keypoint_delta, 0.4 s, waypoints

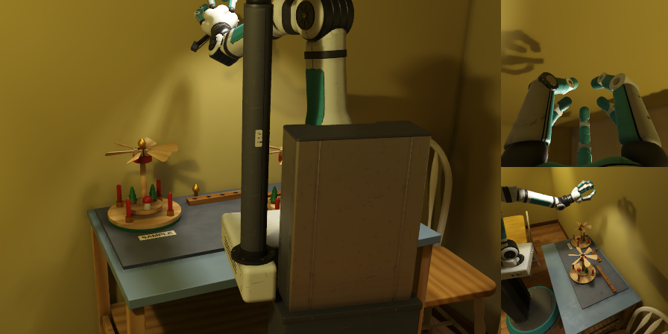R -99 110 1778, -14 -38 91, 23 -91 -35, 45, tips 0 -31 147, 29 -10 147, 18 25 147, -18 25 146, -29 -10 146. Base. Camera 772, 1 33 95, 100 -2 0

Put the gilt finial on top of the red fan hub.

R504564527458603481443583532t500499500i501500500m500499500r500500500l499500500 B500500500
